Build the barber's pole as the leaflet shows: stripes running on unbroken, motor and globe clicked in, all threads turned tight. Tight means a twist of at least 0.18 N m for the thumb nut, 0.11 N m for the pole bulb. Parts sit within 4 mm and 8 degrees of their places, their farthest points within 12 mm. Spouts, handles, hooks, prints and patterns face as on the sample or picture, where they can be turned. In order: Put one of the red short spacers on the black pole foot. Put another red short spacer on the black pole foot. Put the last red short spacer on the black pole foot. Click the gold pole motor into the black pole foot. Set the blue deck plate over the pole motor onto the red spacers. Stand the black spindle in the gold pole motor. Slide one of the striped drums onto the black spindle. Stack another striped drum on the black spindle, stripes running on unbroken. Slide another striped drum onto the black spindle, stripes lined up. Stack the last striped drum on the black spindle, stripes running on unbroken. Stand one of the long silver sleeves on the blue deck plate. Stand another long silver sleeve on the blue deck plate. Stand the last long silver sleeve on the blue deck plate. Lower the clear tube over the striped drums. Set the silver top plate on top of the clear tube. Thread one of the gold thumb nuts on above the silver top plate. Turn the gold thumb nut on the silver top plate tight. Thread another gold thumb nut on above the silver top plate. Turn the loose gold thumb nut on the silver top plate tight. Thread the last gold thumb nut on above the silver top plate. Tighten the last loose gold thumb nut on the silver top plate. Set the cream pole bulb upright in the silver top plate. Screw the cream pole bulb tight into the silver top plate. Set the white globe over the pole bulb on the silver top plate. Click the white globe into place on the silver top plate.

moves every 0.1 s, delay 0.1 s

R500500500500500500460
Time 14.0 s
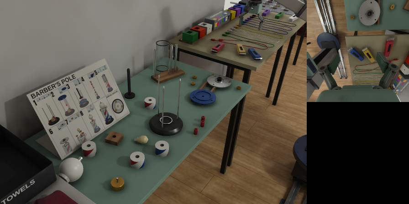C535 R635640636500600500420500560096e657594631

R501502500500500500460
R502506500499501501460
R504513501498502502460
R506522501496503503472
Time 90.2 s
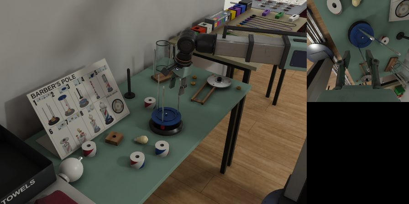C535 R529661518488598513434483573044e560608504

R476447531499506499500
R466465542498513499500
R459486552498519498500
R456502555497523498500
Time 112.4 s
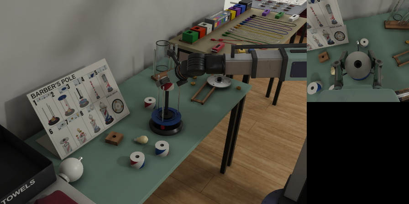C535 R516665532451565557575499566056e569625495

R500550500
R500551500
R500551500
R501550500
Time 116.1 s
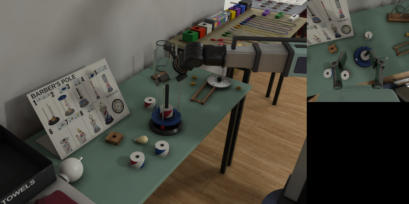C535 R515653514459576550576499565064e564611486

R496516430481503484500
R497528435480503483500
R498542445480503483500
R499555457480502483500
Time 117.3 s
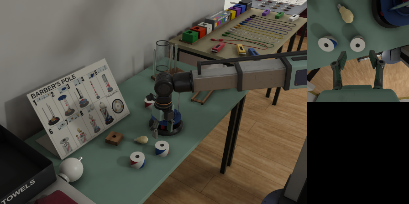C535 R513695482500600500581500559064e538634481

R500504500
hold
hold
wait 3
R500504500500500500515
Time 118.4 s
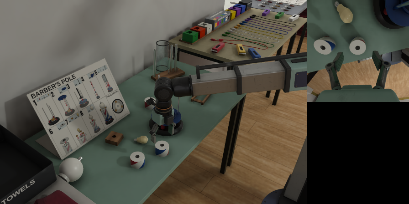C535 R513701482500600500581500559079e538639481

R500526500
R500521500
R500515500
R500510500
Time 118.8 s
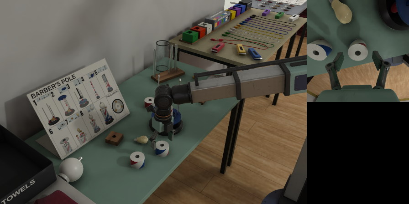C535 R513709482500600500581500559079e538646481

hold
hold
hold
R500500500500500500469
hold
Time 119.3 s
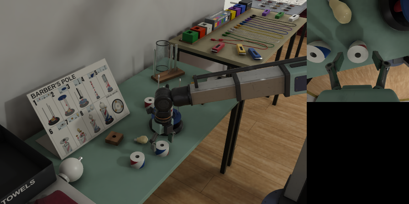C535 R513711482500600500581500559079e538648481

hold
hold
R500500500
hold
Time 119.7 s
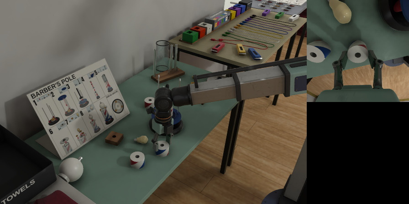C535 R513711482500600500581500559057e538648481

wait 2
R500499500
R500495500
R500488500
R500475500500501500500
R500462500500504500500
R500448500500509500500
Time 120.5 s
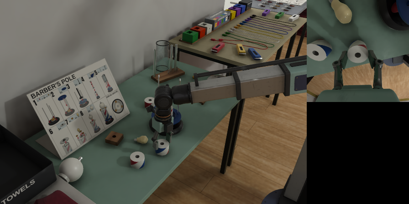C535 R513708482500600500581500559057e538645481

R500438500500515500500
R500433500500519500500
R500431500500521500500
R500431501500521500500
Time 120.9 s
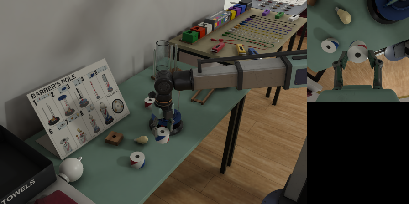C535 R513689482500600500588500548057e538630481

R500431503500521499500
R501432510500521499500
R502435518500522500500
R504440530500522500500
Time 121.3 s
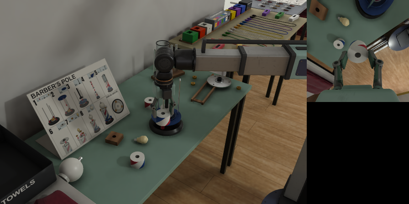C535 R513667483500600500597500526057e538610481

R505447541500522500500
R506456551500522500500
R506464558500522500500
R507472562501522500500
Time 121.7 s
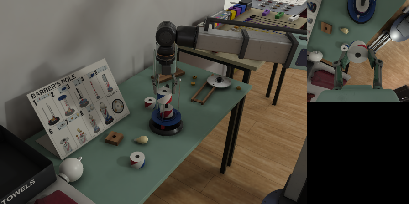C535 R515649495500600500600500501057e540594491

R507478565501521500500
R508489566501520500500
R507500564500517500500
R506517549500512499500
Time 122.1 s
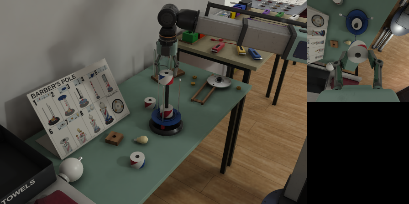C535 R518641515500600500597500477057e542587509

R504531532
R502533514
R501527505
R500515501
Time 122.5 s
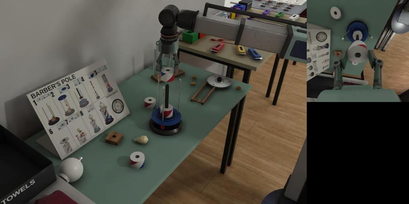C535 R519648528501600500594499467057e543594520

hold
hold
hold
hold
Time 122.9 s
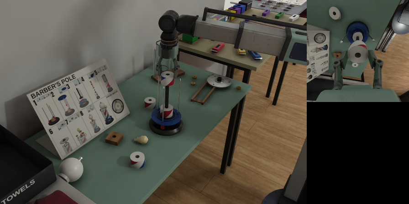C535 R519652528501600500594499467057e543597520

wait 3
R500503500500501501500
R500507501500502501500
R500511501
R500515501
R499521500
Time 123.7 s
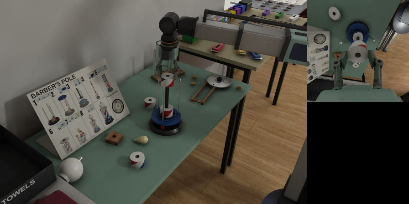C535 R519654528500600500594500466057e543599521

R500529500
R500538500
R500544500
R500547500
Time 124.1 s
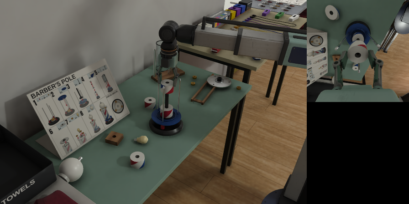C535 R519664529500600500594500465057e543606521

R500548500
R500543500
R500536500
R500526500
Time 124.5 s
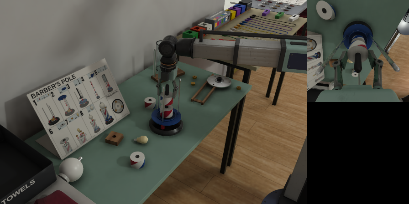C535 R519679529500600500594500465057e543619521

R500518500
R500509500
R500504500
hold
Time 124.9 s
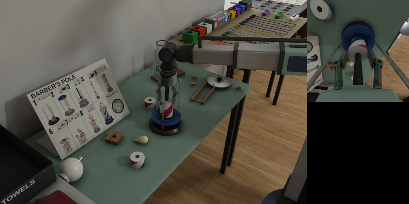C535 R519685529500600500594500465057e543625521

hold
hold
hold
R500500500500500500521
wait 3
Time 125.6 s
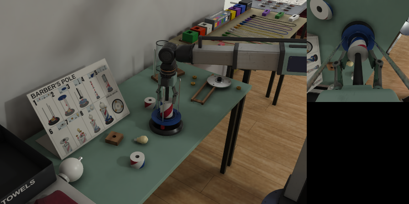C535 R519685529500600500594500465062e543625521

hold
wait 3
R500497500
R500492500
R500482500
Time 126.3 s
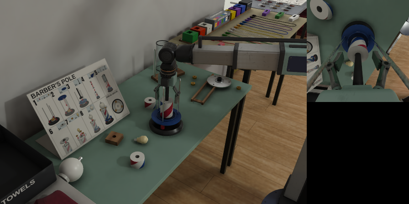C535 R519685529500600500594500465078e543625521

R500469500
R500454500
R500441500
R499436497
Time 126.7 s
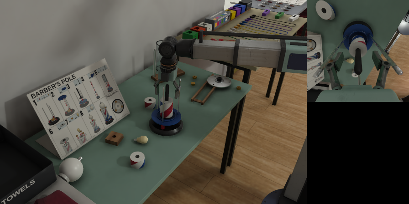C535 R519676529500600500594500465078e543618521

R496436491
R490454479500496499500
R483482464500490499500
R478509454500483499500
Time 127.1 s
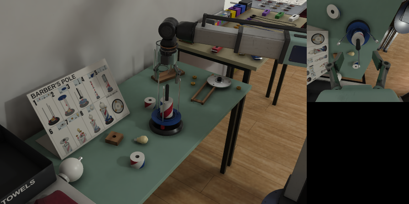C535 R518656526500600500594500466078e542601519

R476526451500478500500
R477532452500476500500
R478533453500475500500
R478533453500475500500
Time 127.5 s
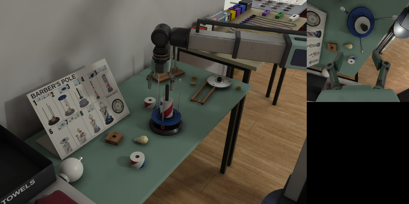C535 R511661512500600501599500487078e535605506

R478533454499474500500
R478533454499474500500
R478534454499474500500
R478534454500475500500
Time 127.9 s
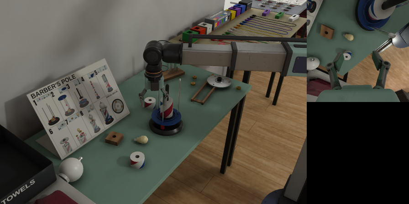C535 R503672497501600500599499516078e528614493

R478534453500475501500
R478534454500475500500
R479534455499475500500
R480536457499477500500
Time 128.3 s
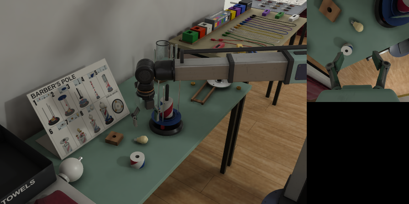C535 R496683482500600501590500543078e521624480

R481537460499481500500
R485535467500487500500
R490528478
R495519488
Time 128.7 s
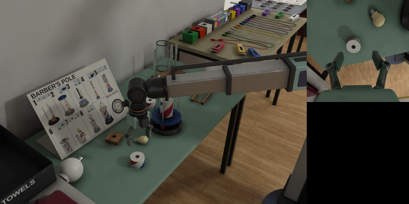C535 R489695469501600500578499562078e514634469

hold
hold
hold
R500501500
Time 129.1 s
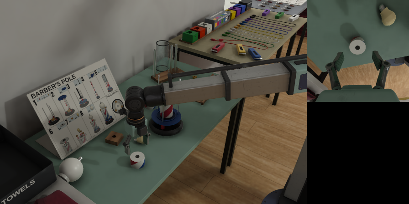C535 R488699466500600500577499564078e512639466

hold
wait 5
R500504500
R500509500500499500500
R500519500
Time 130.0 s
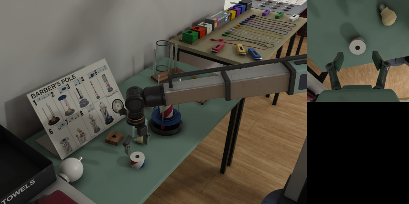C535 R488700466500600500577499564078e512639466

R500527500
R500529500
R500526500
R500521500
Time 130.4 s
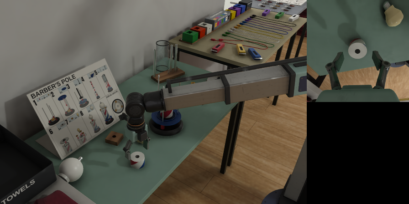C535 R488707466501600500576499565078e512645466

R500516500
hold
R500504500
hold
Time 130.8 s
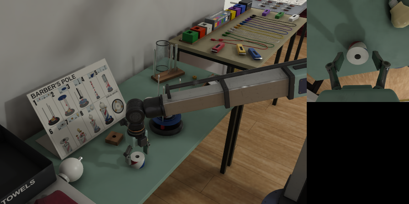C535 R488713466501600500576499565078e512651466

hold
hold
R500500500500500500469
hold
hold
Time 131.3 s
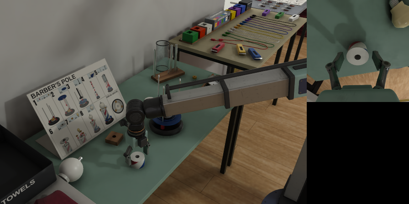C535 R488713466500600500576499565076e512651466

hold
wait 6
R500497500
R500491500
R500479500500501500500
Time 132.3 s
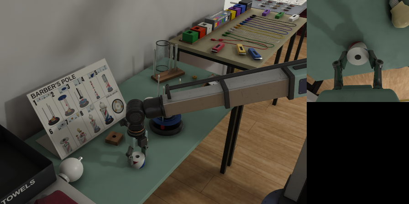C535 R488713466500600500576499565057e512651466

R500464500500504500500
R500453500500510500500
R500448500500516500500
R500448500500522500500
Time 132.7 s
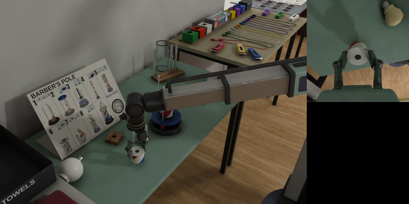C535 R488704466500600500579499562057e512643466

R500450500500525500500
R500452499500526500500
R500453499500526500500
R500453500500525500500
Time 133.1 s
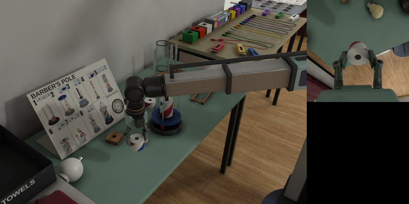C535 R488687466500600500592500540057e513628466

R501452501500525500500
R502453504500525500500
R503454507500526500500
R506456512500526500500
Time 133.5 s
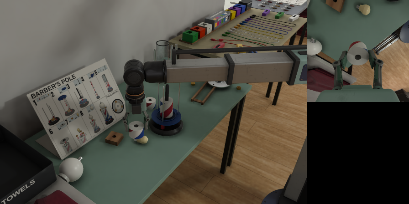C535 R488672466500600500599500512057e513614466

R508458518500526500500
R511462523500526500500
R513467528500526500500
R516472532500525500500
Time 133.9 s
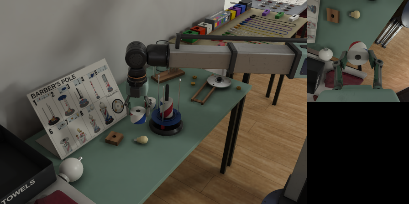C535 R490658471500600500598500483057e515602471

R518477536500525500500
R519481539500525500500
R519485540500526500500
R519488542500526500500
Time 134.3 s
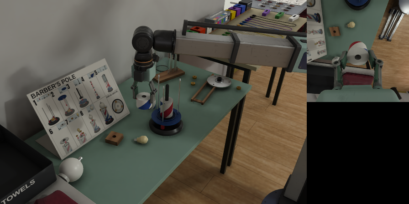C535 R496649482500600500590500455057e521595480

R520489542500526500500
R520489542500526500500
R520489541500526499500
R520489541500525499500
